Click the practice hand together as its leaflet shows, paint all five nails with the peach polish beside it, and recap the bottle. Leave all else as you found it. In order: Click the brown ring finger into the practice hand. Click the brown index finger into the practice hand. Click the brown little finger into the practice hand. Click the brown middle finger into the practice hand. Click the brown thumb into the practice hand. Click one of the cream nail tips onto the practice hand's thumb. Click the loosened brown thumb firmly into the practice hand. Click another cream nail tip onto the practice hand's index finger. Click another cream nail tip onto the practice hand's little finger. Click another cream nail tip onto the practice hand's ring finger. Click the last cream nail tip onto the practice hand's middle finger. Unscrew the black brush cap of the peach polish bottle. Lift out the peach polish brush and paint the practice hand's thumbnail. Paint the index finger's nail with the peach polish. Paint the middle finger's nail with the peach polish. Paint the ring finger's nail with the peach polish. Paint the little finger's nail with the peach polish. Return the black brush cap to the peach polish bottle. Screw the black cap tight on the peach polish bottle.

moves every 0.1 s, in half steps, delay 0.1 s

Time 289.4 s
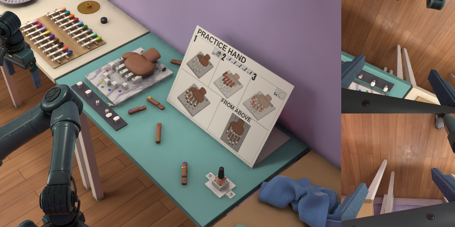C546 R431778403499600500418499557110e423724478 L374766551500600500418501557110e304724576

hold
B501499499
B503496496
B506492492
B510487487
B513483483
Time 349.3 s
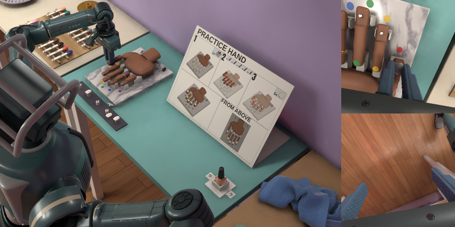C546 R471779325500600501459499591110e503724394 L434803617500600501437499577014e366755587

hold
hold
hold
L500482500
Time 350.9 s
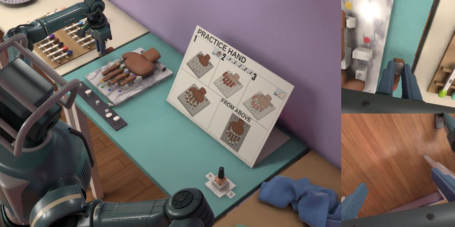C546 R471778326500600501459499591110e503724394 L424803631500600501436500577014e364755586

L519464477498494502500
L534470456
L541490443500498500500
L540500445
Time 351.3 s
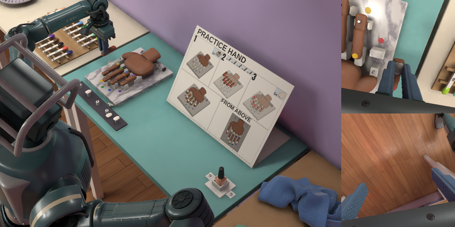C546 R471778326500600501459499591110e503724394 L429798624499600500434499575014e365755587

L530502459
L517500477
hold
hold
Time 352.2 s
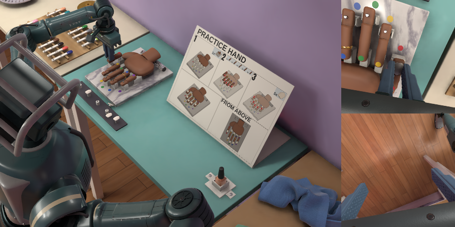C546 R471778326500600501459499591110e503724394 L434800617500600500434500575014e366755587

L500510500
L500508500
hold
hold
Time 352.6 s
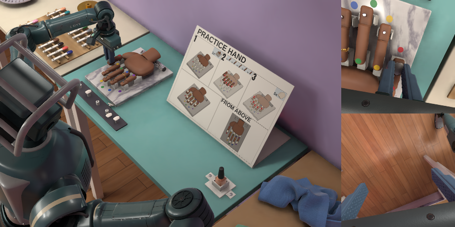C546 R471778326500600501459499591110e503724394 L434802617500600500434500575014e366755587

hold
L500500500500500500510
L500500500500500500507
hold
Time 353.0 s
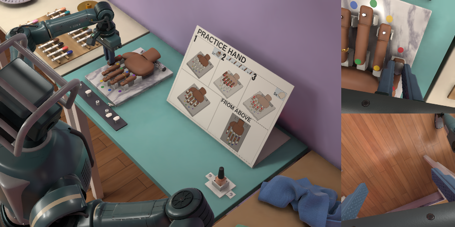C546 R471778326500600501459499591110e503724394 L434802617500600500434500575019e366755587

hold
L500498500500500500505
L500492500
L507492507500502500506
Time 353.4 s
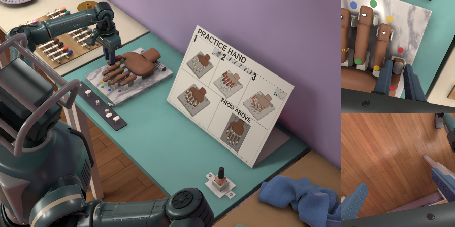C546 R471778326500600501459499591110e503724394 L434802617500600500434500575021e366755587

L521496517500504500500
L530502524500504500500
L530504526500504500500
L521502519
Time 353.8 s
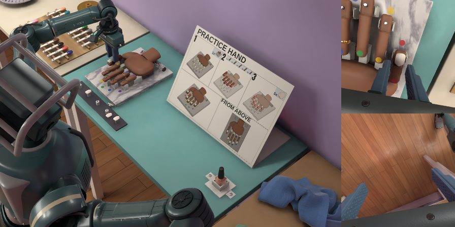C546 R471778326500600501459499591110e503724394 L438801620500600500435500576027e370755588

hold
hold
hold
L500512500502502498500
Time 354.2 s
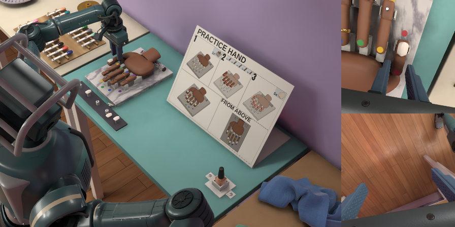C546 R471778326500600501459499591110e503724394 L440802622500600500436500577027e374755588

L500520502504502497500
L500520502502500498500
L502512500
L500506500
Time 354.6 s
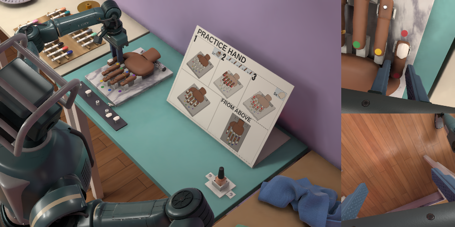C546 R471778326500600501459499591110e503724394 L441805622501600501437500577027e373755588

hold
hold
L500500500500500500483
hold
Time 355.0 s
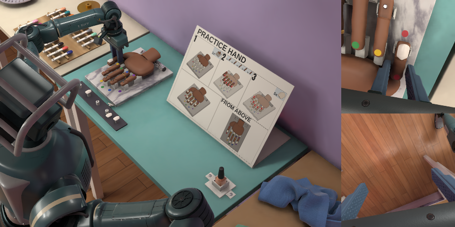C546 R471778326500600501459499591110e503724394 L441805622501600501437500577027e373755588

hold
hold
hold
L500508500498500502500
L500516498497500505500
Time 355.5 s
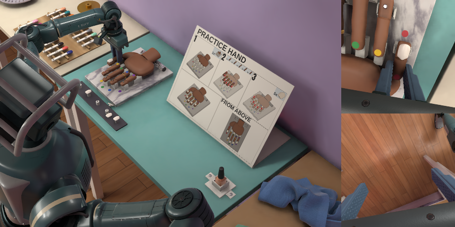C546 R471778326500600501459499591110e503724394 L441805622501600501437500577019e373755588

L500522498
L498530498
L498534498
hold
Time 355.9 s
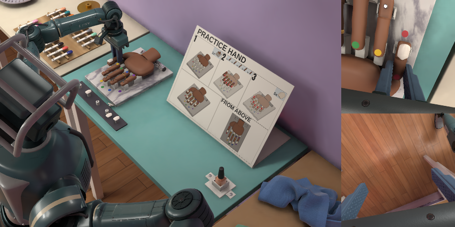C546 R471779325500600501459499591110e503724394 L441805622500600500437500577019e374755588

L498516498
L498500498
L498496498
hold
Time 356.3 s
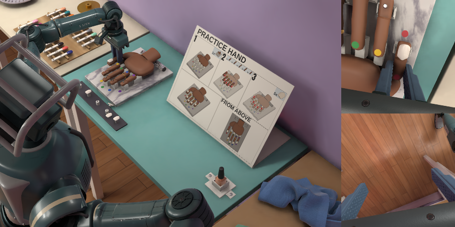C546 R471778326500600501460499591110e503725394 L441806622500600500437500577019e374756588

hold
L500498500500500500500
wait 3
L500498498500500500510
L500498500500500500506
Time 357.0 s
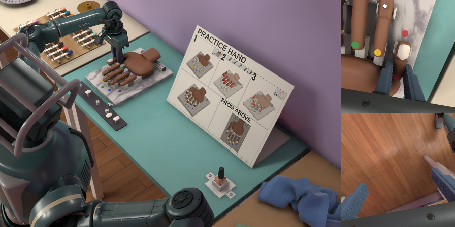C546 R471778326500600501459499591110e503724394 L441806622500600500437500577019e374755588

L500500500
hold
L500500500
L500482500
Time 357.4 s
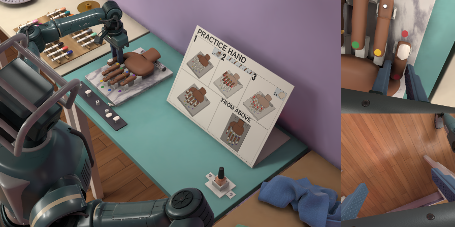C546 R471778326500600501459499591110e503724394 L441806622500600500437500577025e374755588

L498462498
L486460476
L470472450
L453486424
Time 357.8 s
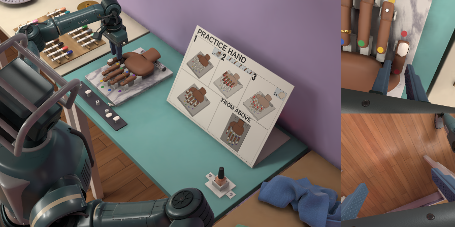C546 R471778326500600501459499591110e503724394 L440800621500600500437500577025e373755588

L443494408
L437500397
L437500397
L442500404
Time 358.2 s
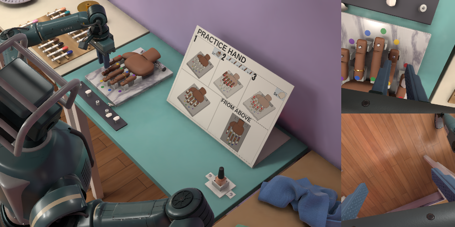C546 R471778326500600500459499591110e503724394 L428798603500600500437500577025e357755584

L448500417e442508467
L459502436e457510470
L472500454e470508478
L486500474e484504488
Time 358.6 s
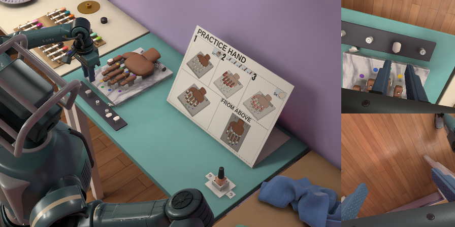C546 R471778326500600501460499591110e503725394 L418798586500600500437500578025e344757577

hold
hold
hold
L500522498500500500500
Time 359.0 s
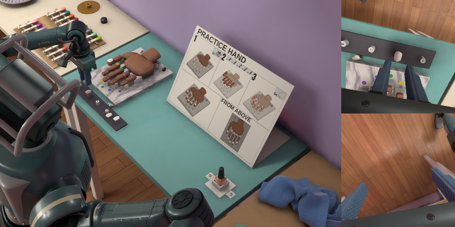C546 R471778326500600501459499591110e503725394 L416798583500600500437500577025e342757576

L500544498
L500556498
L500552500
L500538500
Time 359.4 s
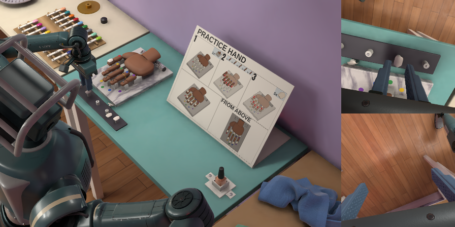C546 R471778326500600501459499591110e503725394 L416805582500600500437500577025e341757575

L500524500
L500512500
hold
hold
